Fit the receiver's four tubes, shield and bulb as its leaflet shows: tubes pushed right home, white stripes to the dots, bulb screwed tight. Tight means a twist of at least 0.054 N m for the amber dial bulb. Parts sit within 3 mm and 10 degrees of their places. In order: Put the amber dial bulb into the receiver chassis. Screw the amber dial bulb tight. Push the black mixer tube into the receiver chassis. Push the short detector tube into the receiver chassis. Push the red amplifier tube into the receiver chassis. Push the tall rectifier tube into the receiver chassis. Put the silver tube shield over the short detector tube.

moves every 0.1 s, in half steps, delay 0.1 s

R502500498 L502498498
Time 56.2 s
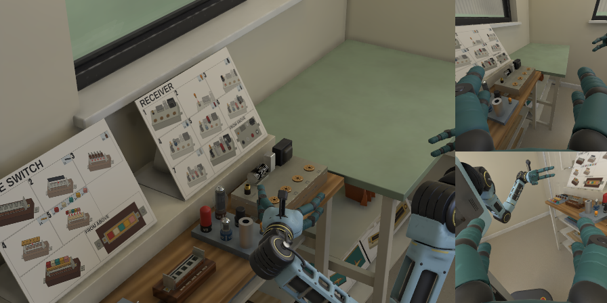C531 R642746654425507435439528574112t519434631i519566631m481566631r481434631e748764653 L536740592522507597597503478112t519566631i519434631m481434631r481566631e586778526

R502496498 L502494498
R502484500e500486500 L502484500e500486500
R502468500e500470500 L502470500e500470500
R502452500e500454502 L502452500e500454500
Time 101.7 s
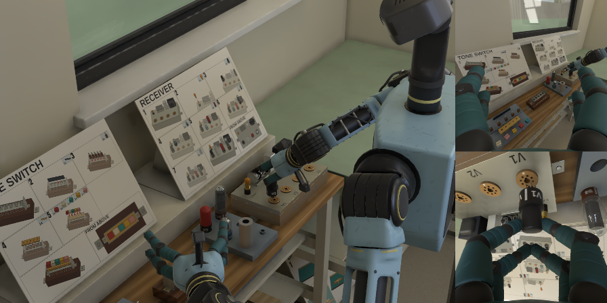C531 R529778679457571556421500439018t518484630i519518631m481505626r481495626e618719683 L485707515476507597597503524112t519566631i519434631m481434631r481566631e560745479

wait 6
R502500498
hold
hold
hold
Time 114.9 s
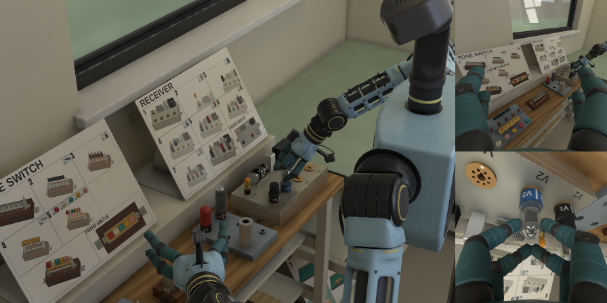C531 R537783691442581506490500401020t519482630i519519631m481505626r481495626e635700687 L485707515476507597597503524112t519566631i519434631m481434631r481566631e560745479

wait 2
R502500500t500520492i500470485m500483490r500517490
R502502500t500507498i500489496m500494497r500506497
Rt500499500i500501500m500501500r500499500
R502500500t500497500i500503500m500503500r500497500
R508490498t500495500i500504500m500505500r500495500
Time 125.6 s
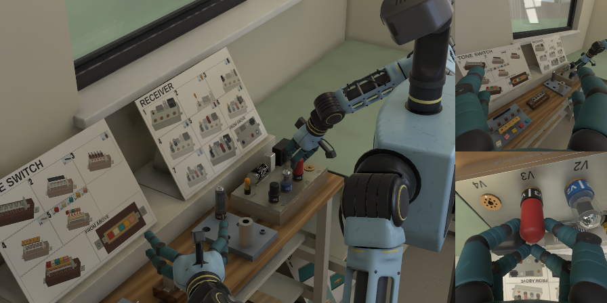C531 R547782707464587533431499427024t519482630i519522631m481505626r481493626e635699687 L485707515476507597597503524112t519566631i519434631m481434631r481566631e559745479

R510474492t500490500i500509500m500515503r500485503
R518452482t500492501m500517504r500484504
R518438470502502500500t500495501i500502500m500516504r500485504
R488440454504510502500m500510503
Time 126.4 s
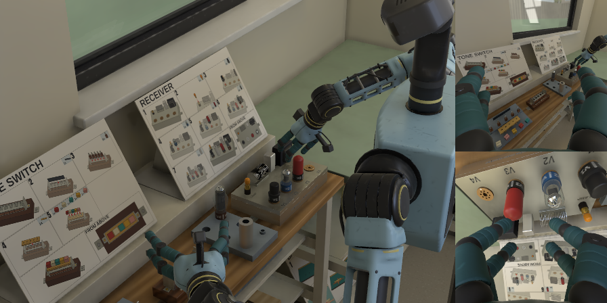C531 R543771697465586538426499433047t519468631i519531631m481530631r481470631e633699688 L485707515476507597597503524112t519566631i519434631m481434631r481566631e560745479

R393490419510532506500i500502500
R393494417510532506500
R393500417510532506500e353580445
R393508417510530504500e351564432
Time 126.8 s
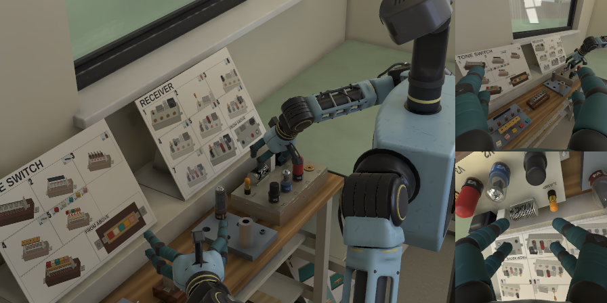C531 R525769685470583548415500447052t519466631i519534631m481534631r481465631e613717684 L485707515476507597597503524112t519566631i519434631m481434631r481566631e560745479

R393516417510530504500e355548421
R399524421510528504500
R409530429510526504500
R429530441508520504500
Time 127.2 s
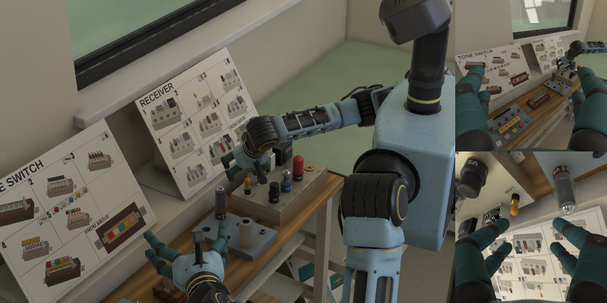C531 R507771672478580556407501463053t519466631i519535631m481535631r481465631e590727672 L485707515476507597597502524112t519566631i519434631m481434631r481566631e560745479

R448526457506514504500
R472516476
R488510490
hold
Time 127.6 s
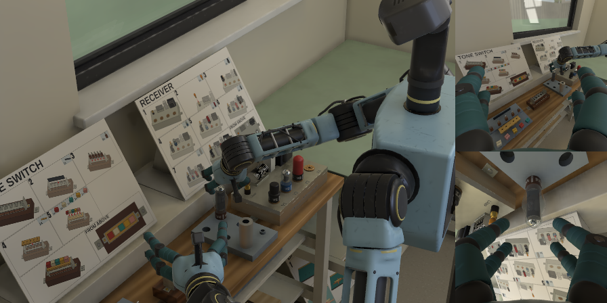C531 R497775664483577562404501472053t519466631i519535631m481535631r481465631e577729661 L485707514476507597597502524112t519566631i519434631m481434631r481566631e560745479

hold
hold
hold
R500510510
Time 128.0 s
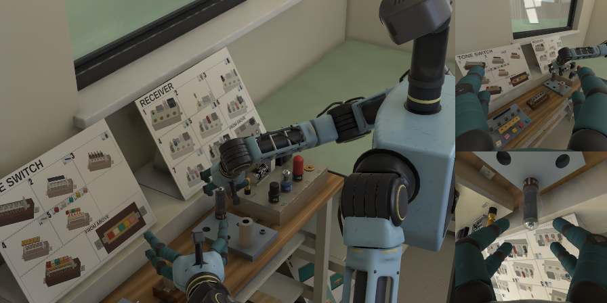C531 R496776664482577562404500472053t519466631i519535631m481535631r481465631e576729660 L485707515476507597597502524112t519566631i519434631m481434631r481566631e560745479

R498522518
R496534528
R494540534
R494540534
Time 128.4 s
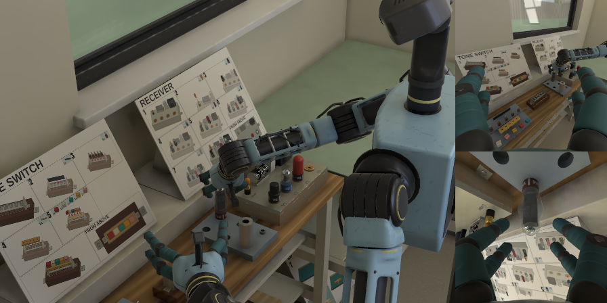C531 R496780666483577562404500472053t519466631i519535631m481535631r481465631e577729660 L485707514476507597597502524112t519566631i519434631m481434631r481566631e560745479

R494538532
R496530526
R498524520t500506500i500494500m500494500r500506500
R498516514t500512500i500488500m500488500r500512500
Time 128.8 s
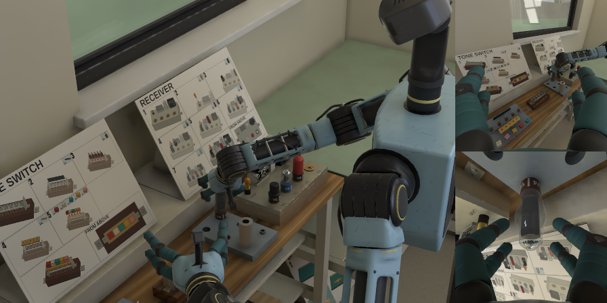C531 R494786671483577562404500473053t519466631i519535631m481535631r481465631e576730659 L485707515476507597597502524112t519566631i519434631m481434631r481566631e560745479

R500510510t500512500i500488500m500488500r500512500
Rt500512500i500488500m500488500r500512500
R502502504t500499500i500500499m500487500r500512500
Rt500503499i500497499m500494500r500506500
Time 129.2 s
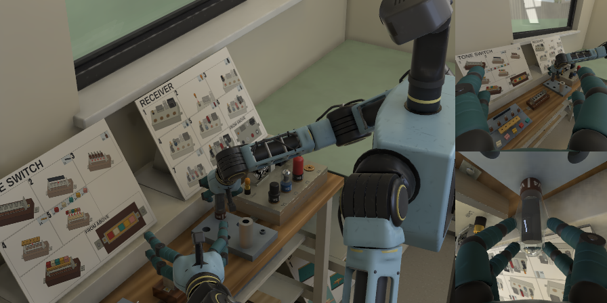C531 R494787673482577562404500472037t518475632i519528632m481522631r481478631e576730659 L485707514476507597597503524112t519566631i519434631m481434631r481566631e560745479

Rt500514495i500479493m500485494r500514494
Rt500526490i500463484m500473484r500527485
Rt500533485i500453474m500465475r500535476
R502492502t500531485i500454474m500474481r500526482
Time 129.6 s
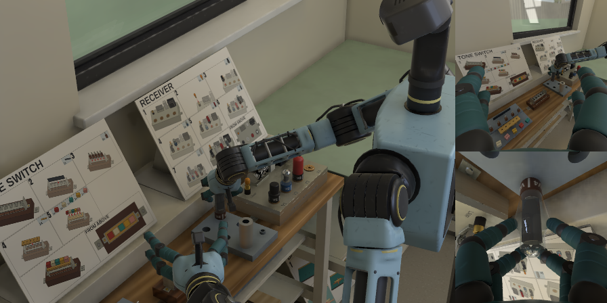C531 R494787673482577562404500472034t518476631i519527631m481505626r481494626e576730659 L485707514476507597597502524112t519566631i519434631m481434631r481566631e560745479

R502474502t500532485i500453473m500476483
R502452502
R504432502t500531486
R508414504
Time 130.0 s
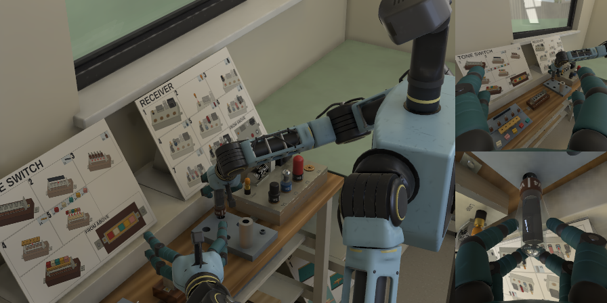C531 R494783673482577561404500472033t518477630i519527631m481504625r481495625e576729660 L485707515476507597597502524112t519566631i519434631m481434631r481566631e560745479

R510400510500498500500
R518392520500496500500e512466542
R528392538502492500500e525462554
R545410558502486498500
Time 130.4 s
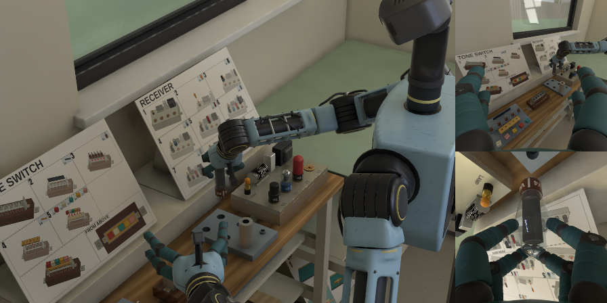C531 R495767675481577561404500470033t518477630i519527631m481504625r481495625e578726665 L485707514476507597597502524112t519566631i519434631m481434631r481566631e560745479

R563438583500480498500
R581466597500474500500
R593486601500472500500
R601494597500472500500
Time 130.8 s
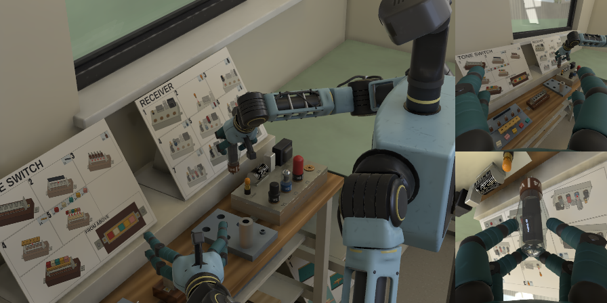C531 R505757688474577559409500459033t518477630i519527631m481504625r481495625e590721677 L485707515476507597597502524112t519566631i519434631m481434631r481566631e560745479

R607496591500472500500
R613496583500472500500
R617496575500472500500
R623498567500474498500
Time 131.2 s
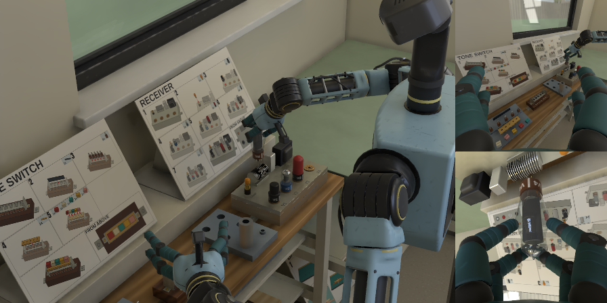C531 R522757702464577554416499445033t518477630i519527631m481504625r481495625e614713686 L485707515476507597597503524112t519566631i519434631m481434631r481566631e560745479

R625498561500474498500
R623510555500476498500
R617526551500478500500
R604548545500482500500
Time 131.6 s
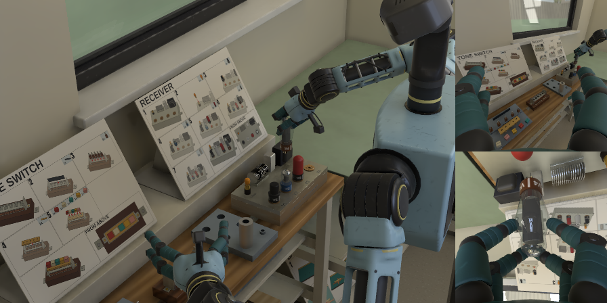C531 R542758713457576548425500434033t518477630i519527631m481504625r481495625e636694688 L485707515476507597597503524112t519566631i519434631m481434631r481566631e560745479

R586568537
R564576529498492498500
R542570520
R526552512
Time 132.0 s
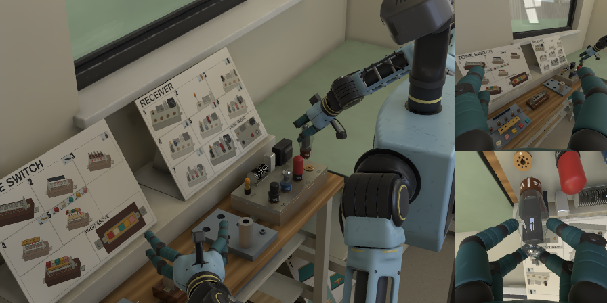C531 R555769719454577545430500428033t518477630i519527631m481504625r481495625e643684685 L485707515476507597597503524112t519566631i519434631m481434631r481566631e560745479

R514530504
hold
hold
R502500498
